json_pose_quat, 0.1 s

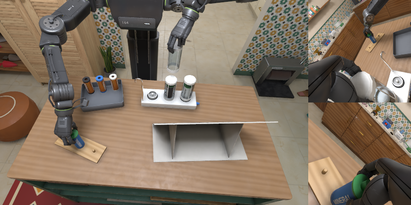R 717 -204 91, -1 0 -100, 100 1 -1, 36, tips 13 12 105, 20 60 105, 5 61 106, -8 34 55, -18 33 50. L 391 198 328, 0 -1 -100, -82 57 -1, 49, tips 13 -7 105, 20 -68 105, 5 -69 105, -9 -36 47, -18 -35 42. Base. Camera 1016 143 775, -59 -3 -80, -7 100 2
{"right": {"position": [0.717, -0.204, 0.091], "rotation": [0.001, -0.705, -0.709, 0.003], "gripper": 0.036, "thumb": [0.013, 0.012, 0.105], "index": [0.020, 0.060, 0.105], "middle": [0.005, 0.061, 0.106], "ring": [-0.008, 0.034, 0.055], "little": [-0.018, 0.033, 0.050]}, "left": {"position": [0.391, 0.198, 0.328], "rotation": [0.002, 0.466, -0.885, 0.004], "gripper": 0.049, "thumb": [0.013, -0.007, 0.105], "index": [0.020, -0.068, 0.105], "middle": [0.005, -0.069, 0.105], "ring": [-0.009, -0.036, 0.047], "little": [-0.018, -0.035, 0.042]}, "base": [0.000, 0.000, 0.000]}

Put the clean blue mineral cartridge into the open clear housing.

{"right": {"position": [0.717, -0.205, 0.091], "rotation": [0.001, -0.704, -0.710, 0.003], "gripper": 0.020, "thumb": [0.013, 0.013, 0.105], "index": [0.019, 0.060, 0.105], "middle": [0.005, 0.055, 0.106], "ring": [-0.008, 0.034, 0.056]}, "left": {"position": [0.391, 0.198, 0.329], "rotation": [0.002, 0.466, -0.885, 0.005], "gripper": 0.034, "thumb": [0.016, -0.040, 0.098], "index": [0.019, -0.052, 0.103], "middle": [0.005, -0.053, 0.101]}}
